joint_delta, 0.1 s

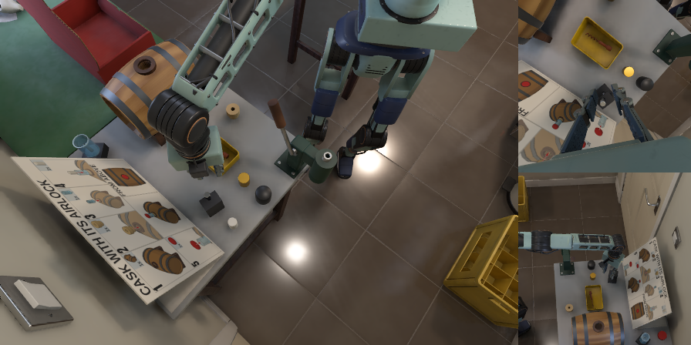R joints 52 68 32 49 -35 75 -44, 521 -439 959, -10 -3 -99, -31 95 1, 33. Torso joints 446. Camera 765 -282 1610, -37 -5 -93, -14 99 0

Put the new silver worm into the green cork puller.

R528502535509512458553500
